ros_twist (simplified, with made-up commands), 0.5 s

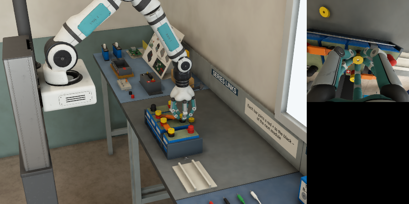R 558 -3 969, 0 0 -100, -70 -71 0, 26, tips 0 -21 146, 20 -5 146, 12 17 146, -13 16 146, -20 -7 147. Base. Camera -42 -1555 1858, 26 86 -44, 95 -30 -3

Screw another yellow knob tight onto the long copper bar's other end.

twist: {linear: {x: 0.000, y: -0.001, z: 0.000}, angular: {x: -0.01, y: 0.01, z: 1.98}}
gripper: {position: 0.033}
thumb: {thumb_x: 0.000, thumb_y: -0.005, thumb_z: 0.002}
index: {index_x: 0.007, index_y: -0.002, index_z: 0.002}
middle: {middle_x: 0.002, middle_y: 0.003, middle_z: 0.002}
ring: {ring_x: -0.003, ring_y: 0.006, ring_z: 0.002}
little: {little_x: -0.003, little_y: -0.001, little_z: 0.002}
cmd_vel: {linear: {x: 0.000, y: 0.000}, angular: {z: 0.000}}
